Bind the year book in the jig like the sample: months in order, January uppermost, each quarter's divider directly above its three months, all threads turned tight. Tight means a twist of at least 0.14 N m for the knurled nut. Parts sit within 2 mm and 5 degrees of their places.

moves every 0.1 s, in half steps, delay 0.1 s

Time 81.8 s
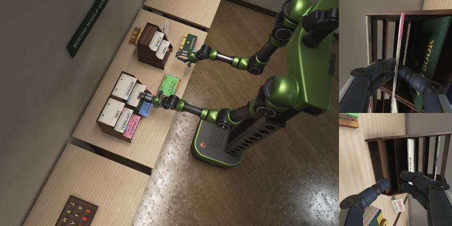C569 R549898509415543532460410515018t500482645i512517646m488517647e669844462 L487887419407509535508600497000t500510645i512493647m488493647e614842366

R503492522 L625494463
L617502497504500508500t500480489
L607514537502500507500m500516492
L595522571502500507500t500481490i500519491
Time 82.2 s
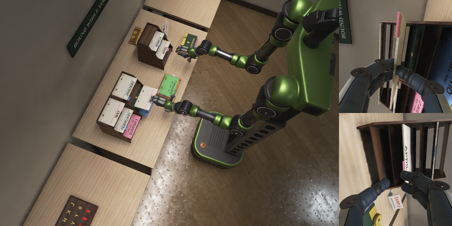C569 R550896515415543532460410515018t500482645i512517646m488517647e667844463 L507886413406500535500600500000t500507644i512493647m488493646e634844358

L589528589502502507500
L585534593502502507500
L584540595504502508500
L582550591504500508500
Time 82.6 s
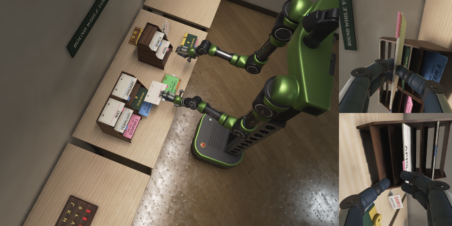C569 R549896515415543532460410515018t500482645i512517646m488517647e667844463 L520890425406497535497600501000t500508644i512494647m488493646e637844355

L580558587
L577558587504500505500
L575552586
L565538574
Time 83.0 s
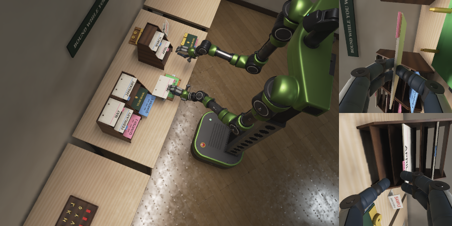C569 R550896515415543532460410515018t500482645i512517646m488517647e667844463 L535900442407492535493600502000t500508644i512494647m488493646e632844361

L552522557
L532510534
hold
hold
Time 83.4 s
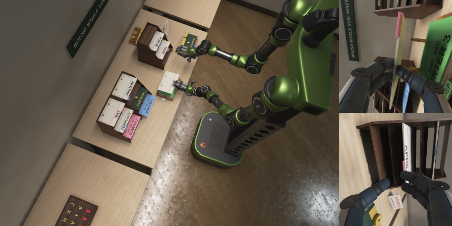C569 R550896515415543532460410515018t500482645i512517646m488517647e667844463 L544905454407491535492600503000t500508644i512494647m488493646e629843369

hold
hold
hold
hold
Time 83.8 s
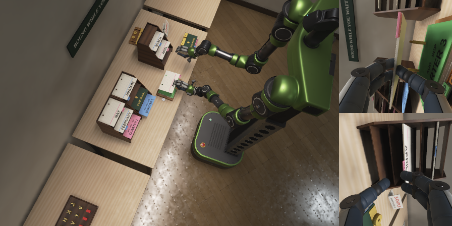C569 R550896515415543532460410515018t500482645i512517646m488517647e667844463 L544905454407492535492600503000t500508644i512494647m488493646e629843370

R500496497
L501498496
Li500519490
R502498497
hold
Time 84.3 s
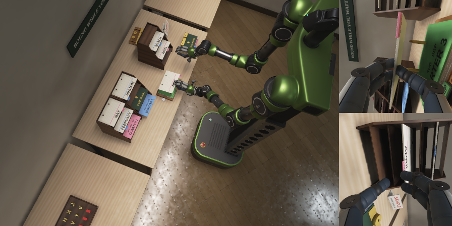C569 R549896515415543532460410515018t500482645i512517646m488517647e667844463 L544905454407492535492600503000t500508644i512494647m488493646e629843369

hold
L501510498500502500500
L502518497
L502526497
L501526498
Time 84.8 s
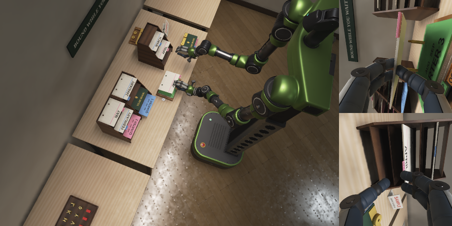C569 R550896515415543532460410515018t500482645i512517646m488517647e667844463 L544906454407492536492600503000t500508644i512494647m488493646e628843370

L501528498
L501528498t500482491
hold
hold
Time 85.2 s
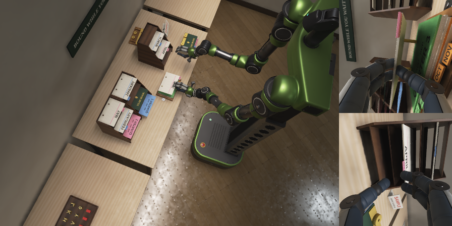C569 R550896515415543532460410515018t500482645i512517646m488517647e667844463 L544911454407491536492600503000t500508644i512494647m488493646e627843374

L501502498
hold
hold
hold
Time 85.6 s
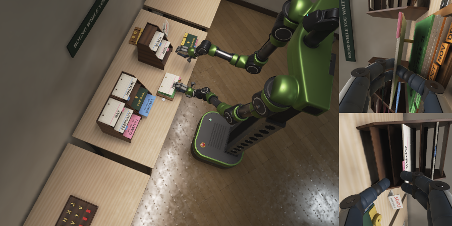C569 R550896515415543532460410515018t500482645i512517646m488517647e667844463 L544913454407492536492600503000t500508644i512494647m488493646e626842375

L501500498498500496500
L500500497496500489500
L498500499493500482500
L498502499489500474500
L498504499487500470500i500520489m500517491
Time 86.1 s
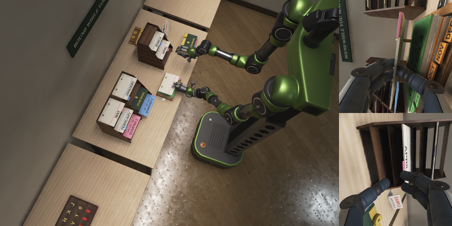C569 R550896515415543532460410515018t500482645i512517646m488517647e667844463 L544913454407497536497600501000t500508644i512494646m488493646e627843373

L498504499487500468500t500486493i500515492m500513494
L497506500488500469500t500495498i500505498m500504498
L497504500490500473500t500500499i500499501m500499501
L500502500493500480500t500501500i500497501m500497501
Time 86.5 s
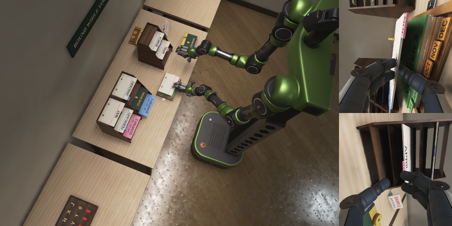C569 R550896515415543532460410515018t500482645i512517646m488517647e667844463 L544914453408516536514599494000t500509645i512494646m488494645e628843370

L504498498494500485500t500499499i500499500m500499500
L515496494492500484500t500500499i500498500m500498500
L525492486492500481500t500506500i500491500m500493500
L523480472491500476500t500509500i500489499m500492500
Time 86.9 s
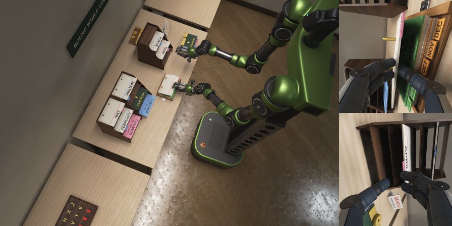C569 R549896515415543532460410515018t500482645i512517646m488517647e667844463 L545915453410527535525596490002t500511645i512492647m488491646e628843369

L512464457491500476500t500508501i500492500
R501498498 L479446442494500481500t500504501i500497500
L445438429t500500501
L420438420498500496500
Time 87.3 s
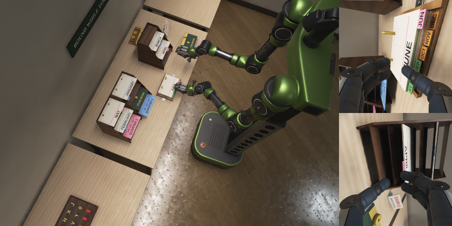C569 R550896515415543532460410515018t500482645i512517646m488517647e667844463 L547910448415540533538591485019t500519645i512483646m488484646e631844362

L408440416
L405446414
L403448413
L404450411
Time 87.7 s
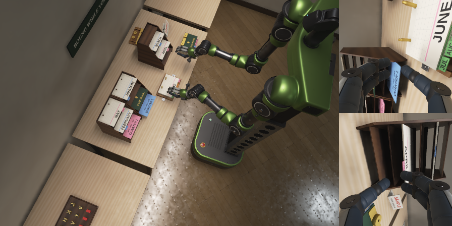C569 R549896515415543532460410515018t500482645i512517646m488517647e667844463 L532900434416543533540590484018t500518646i512483647m488484646e633844359

L403450410
L401452411
L401454411
L401454411
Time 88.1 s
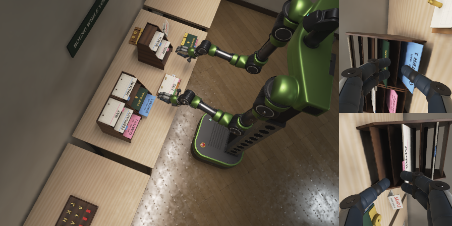C569 R549896515415543532460410515018t500482645i512517646m488517647e667844463 L516892419416543533540591485018t500518646i512483647m488484646e630844360

L403452410
L403452410
L404452411
L404452411
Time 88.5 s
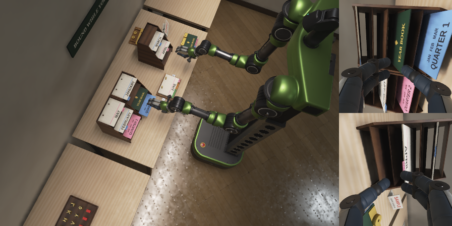C569 R549896515415543532460410515018t500482645i512517646m488517647e667844463 L499885404416542533539591485018t500518646i512483647m488484646e622843361

L404452411
L403452413500498500500
L403454413
L398456419
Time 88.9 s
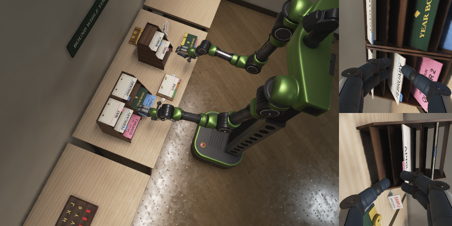C569 R549896515415543532460410515018t500482645i512517646m488517647e667844463 L483877389416542533539591485018t500518646i512483647m488484646e609841361

L396464432
L406478462
L426492489
L456500505
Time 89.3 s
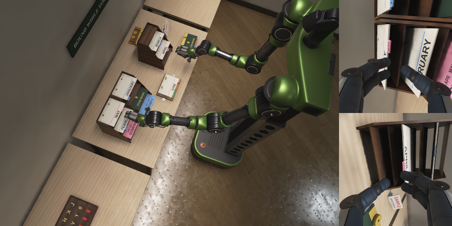C569 R549896515415543532460410515018t500482645i512517646m488517647e667844463 L466871377415542533539591485018t500518646i512483647m488484646e592834359

L481500506
hold
hold
hold
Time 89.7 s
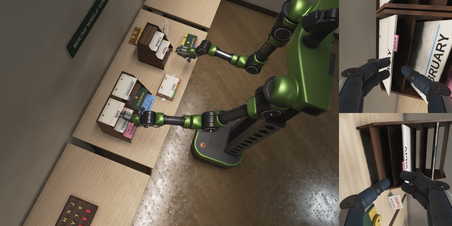C569 R549896515416543532460410515018t500482645i512517646m488517647e667844463 L460871377415542533540591485018t500518646i512483647m488484646e587831359

hold
hold
hold
L502498501
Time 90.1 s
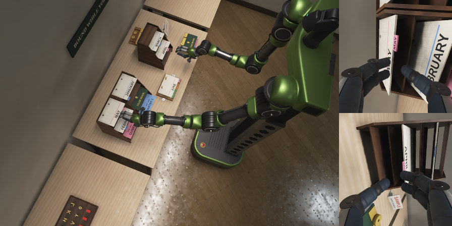C569 R549896515415543532460410515018t500482645i512517646m488517647e667844463 L460871377415542532540591485018t500518646i512483647m488484646e587831359

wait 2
L491498506
L476498512t500497500i500503500m500502501
L465498516t500494498i500504499m500503499
L465498516500500503500t500496500i500503500m500502500
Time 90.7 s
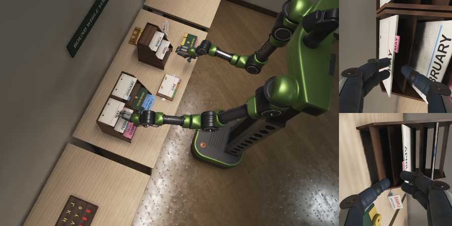C569 R549896515415543532460410515018t500482645i512517646m488517647e667844463 L458871378415542532540591485017t500518646i512483647m488484646e585830359

L476496512504500511500t500495500i500505500m500505500
L488490506509500522500m500503501
L499490502512500531500t500495500i500505500m500504500
L503488500514500535500t500495500i500505500m500505500
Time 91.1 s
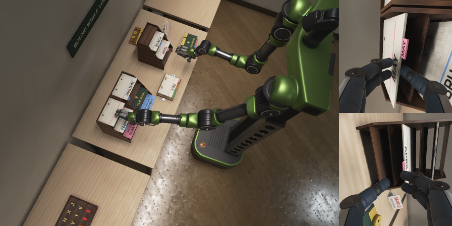C569 R549896515416543532460410515018t500482645i512517646m488517647e667844463 L453871381413537533535593487007t500512646i512488647m488488647e581828360

L503488500512500534500t500495500i500505500m500505500
L506490499511500528500t500499500i500501500m500505500
L520494493509500524500t500497499i500502499m500501499
L543496482508498519500t500489494i500508496m500507496
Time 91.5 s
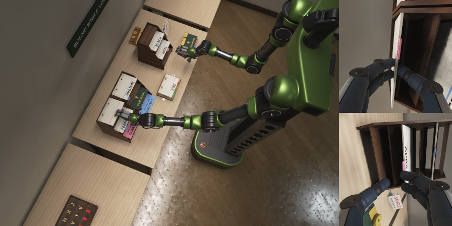C569 R550896515415543532460410515018t500482645i512517646m488517647e667844463 L453869381409520535519598493001t500509646i512491647m488491647e587831359

L576494469509500522500t500481489i500514493m500513493
L603492459509500522500t500477487i500518491m500517491
L622494454508500519500t500479488
L630494457t500480489i500518491m500517492
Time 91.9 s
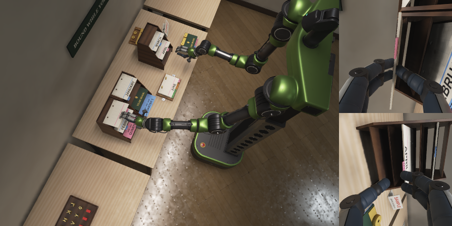C569 R549896515416543532460410515018t500482645i512517646m488517647e667844463 L460868378407507535507600497000t500507644i512492646m488492646e600838357

L632502471502500507500
L629510491
L626522519500500503500
L618530543
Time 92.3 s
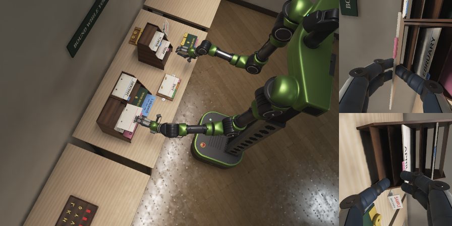C569 R549896515415543532460410515018t500482645i512517646m488517647e667844463 L484868371407500535500600500000t500506644i512492646m488492646e622844356

L608538566502500504500
L597542580
L589544591502500504500
L581544598502502504500
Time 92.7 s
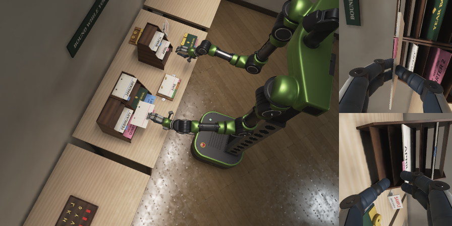C569 R549896515415543532460410515018t500482645i512517646m488517647e667844463 L502874381406499535499600501000t500506644i512492646m488492646e640844357

L576546602
L573546602502502504500
L572546604
L574546605502502504500
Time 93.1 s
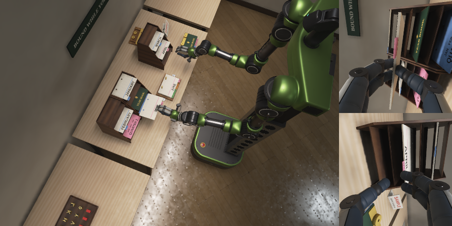C569 R549896515415543532460410515018t500482645i512517646m488517647e667844463 L515882398406497535497600501000t500506644i512492646m488492646e647843353

L573546607
L571546605502500504500
L568546606
L567546608502500504500
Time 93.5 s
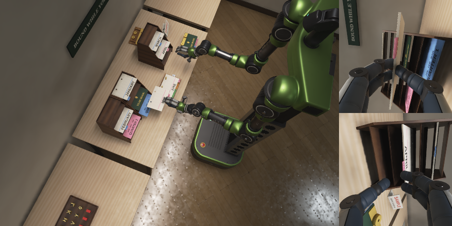C569 R549896515415543532460410515018t500482645i512517646m488517647e667844463 L527890416407495535496600502000t500506644i512492646m488492646e645843350

L560546610
L556544612502502504500
L547542615
L541538613
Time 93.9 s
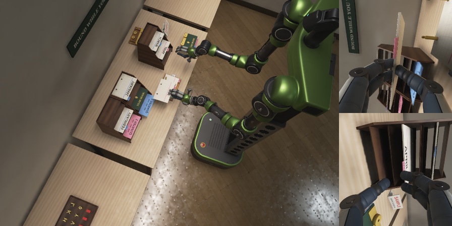C569 R549896515416543532460410515018t500482645i512517646m488517647e667844463 L536898432407493535494600502000t500506644i512492646m488492646e637844354

L538528596
L537518570500500500500
L527510540t500481490i500519491m500518491
L515504516
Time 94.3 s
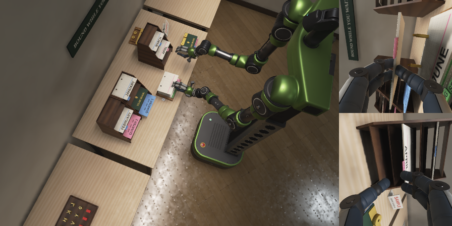C569 R549896515416543532460410515018t500482645i512517646m488517647e667844463 L543904452407492535492600503000t500506644i512492646m488492646e630844367

hold
hold
hold
hold
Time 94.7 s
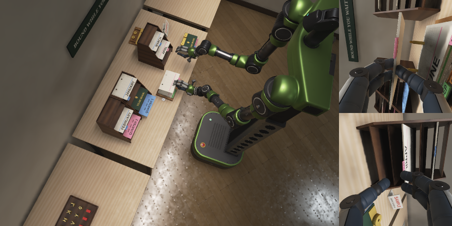C569 R549896515415543532460410515018t500482645i512517646m488517647e667844463 L545905454407492535492600503000t500507644i512492646m488492646e629843369

hold
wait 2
L501498496
hold
hold
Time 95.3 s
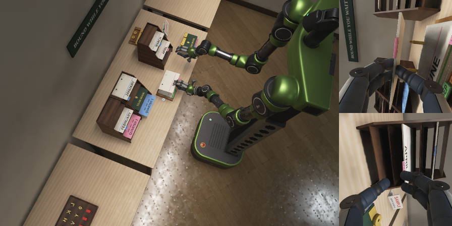C569 R549896515415543532460410515018t500482645i512517646m488517647e667844463 L544905454407492536493600503000t500507644i512492646m488492646e629843369

hold
L502512497498502499500
L502524497500504497500
L501530496500504497500
L501530498
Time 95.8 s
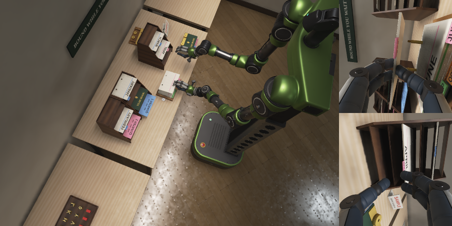C569 R549896515415543532460410515018t500482645i512517646m488517647e667844463 L545906454407493536493600502000t500507644i512492646m488492646e629843369

L501528498500502500500
L501524498
L501516498
L501508498
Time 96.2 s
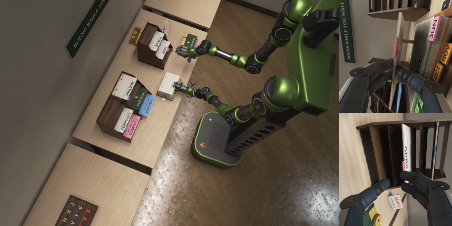C569 R549896515415543532460410515018t500482645i512517646m488517647e667844463 L544912453408493538494600502000t500507644i512492646m488492646e627843372

hold
hold
hold
R486500495 L501498498498500493500t500482491i500519490
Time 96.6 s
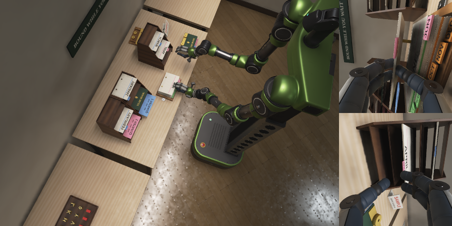C569 R549896515415543532460410515018t500482645i512517646m488517647e667844463 L544913453408493538494600502000t500507644i512492646m488492646e627843373

R468500493 L500498497494500485500
R441504496 L498500499489500474500
R423508503 L498500499485500466500t500486493i500515493m500514493
R426510509 L500502500485500464500t500495498i500505498m500505498
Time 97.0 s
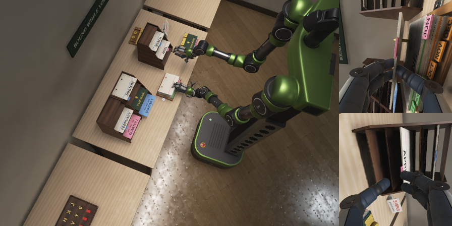C569 R545897514415543532460409515018t500482645i512517646m488517647e663844465 L544913453407501538501600499000t500507644i512493646m488492646e628843371

R439510512 L499502502486500465500t500501500i500499500m500499500
R464506508 L502500501490500473500t500502500i500498500m500498500
L506498499493500480500t500499499i500499500m500499500
L511498496494500485500t500500499i500499500m500499500
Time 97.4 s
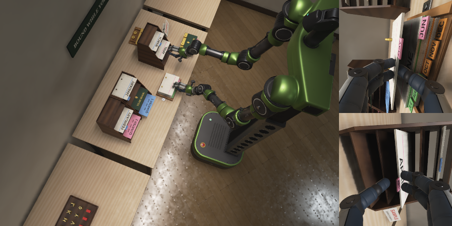C569 R533899516415543532460410515018t500482645i512517646m488517647e653842469 L544914454410523537522597491002t500510645i512491646m488491646e629844368

L519496492494500488500t500506500i500494500m500494500
L527494488492500484500t500509500i500492500m500493500
L534494485493500480500t500509500
L532494487493500480500t500504500i500496500
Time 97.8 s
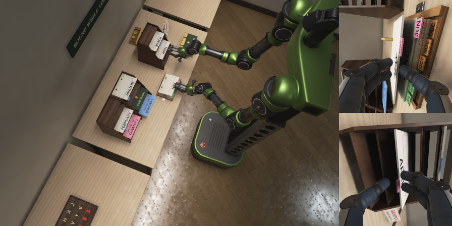C569 R533899516415543532460410515018t500482645i512517646m488517647e652842469 L547914452412533536530594487013t500516645i512485646m488486646e629844366

L526496489493500482500
L515496494
hold
hold
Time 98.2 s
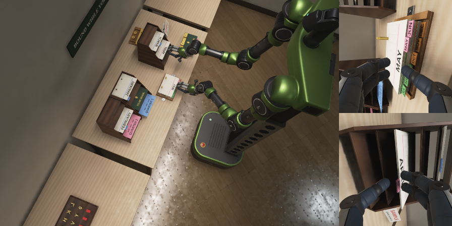C569 R533899516415543532460410515018t500482645i512517646m488517647e652842469 L551913451416542534539591484018t500518645i512483646m488484646e631844364

hold
R489498504 L498488479
R476498509t500503500i500498500m500498500 L494476455
R465498514t500506498i500496499m500496499 L477470423
R463500512500500503500t500503500i500498500m500497500 L458470399
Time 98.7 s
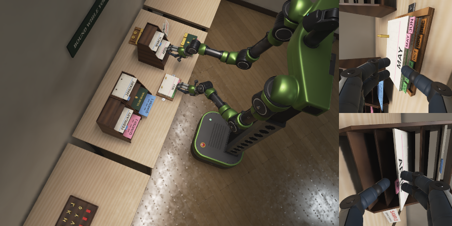C569 R532899517415543532460410515018t500482645i512517646m488517647e650842470 L551912449416542534539591484018t500518645i512483646m488484646e632844361

R474494508504500511500t500504500i500496500m500495500 L439476384
R486492505509500522500t500503501 L430482380
R497488500512500531500t500504500i500496500m500496500 L423486383
R500488500514500535500t500505500i500496500m500495500 L420490383499498502500
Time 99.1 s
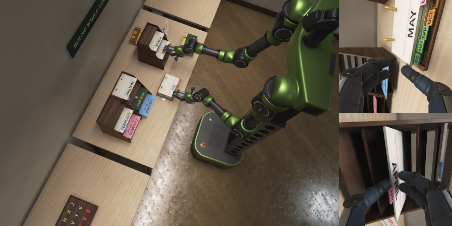C569 R526898519414539533463408514009t500486645i512514646m488513646e647841471 L544908433416543535540590484018t500518645i512483646m488484646e638844353

R503490500512500534500t500505500i500496500m500495500 L416490385
R507492498511500528500t500505500i500496500m500495500 L416494385499496502500
R523494490509500524500t500499500i500496501m500500499 L416496385
R547496480509500522500t500503499i500499500m500497499 L416496385
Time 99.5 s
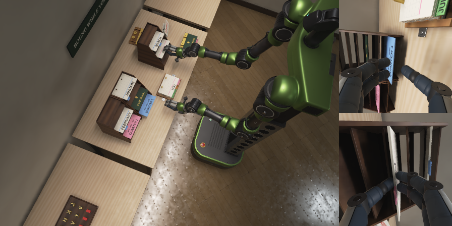C569 R526896519408518535483402507001t500491646i512509646m488509647e651842470 L529906411416542534539591484018t500518645i512483646m488484646e641844354

R581496468509500522500t500511495i500493497m500491496 L415494384
R608494456509502522500t500520490i500488493m500485494 L416494385
R620494443507500518500t500523486i500483491m500482491 L417494383500498500500
R612496427t500522487m500482491 L417494383
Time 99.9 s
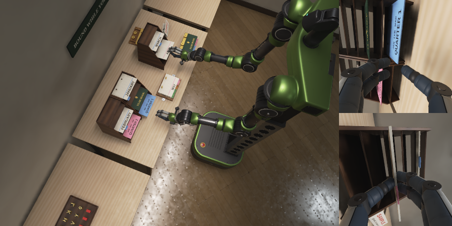C569 R537895515407505536495400502000t500492645i512508647m488508647e663844465 L514906392416542534539591484018t500518645i512483646m488484646e636844357

R572504404502500507500m500481491 L416494385
R527514383504500505500 L417496391
R494522368i500483491 L429496405
R482524364501500506500 L445496426
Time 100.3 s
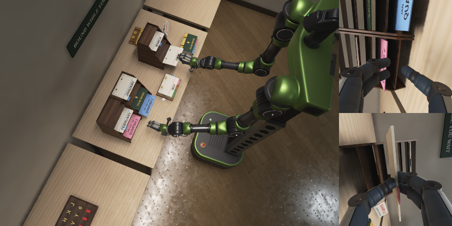C569 R551896500407500536500400500000t500493644i512508646m488508647e679844459 L501905372416542533539591485018t500518645i512483646m488484646e624844357

R479522362501500506500 L469496454
R481520361502500507500
R483520362 L498496493499498502500
R482520367501500506500
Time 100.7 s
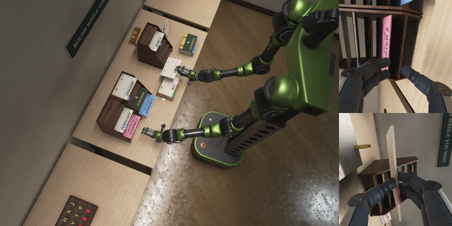C569 R548900477407498536502400499000t500493644i512508646m488508647e677844462 L493905363416542533539591485018t500518645i512483646m488484646e616843355

R482520387
R486516412
R492508447
Rt500520489
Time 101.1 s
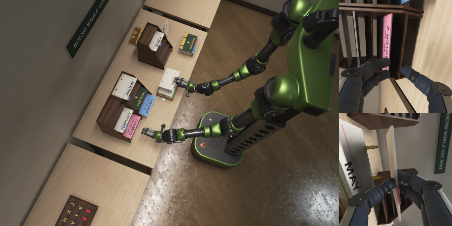C569 R545904457407495536505400498000t500493644i512508646m488508647e667844461 L493905362415542532539591485018t500518645i512483646m488484646e616843355

R503500492
hold
L504498501
hold
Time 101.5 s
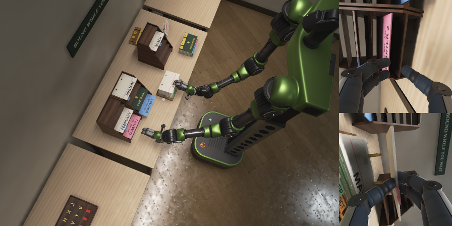C569 R544904453407495536504400498000t500493644i512508646m488508647e666844460 L493905362415542532539591485018t500518645i512483646m488484646e616843355

hold
hold
R500500503 L503498502
hold
hold
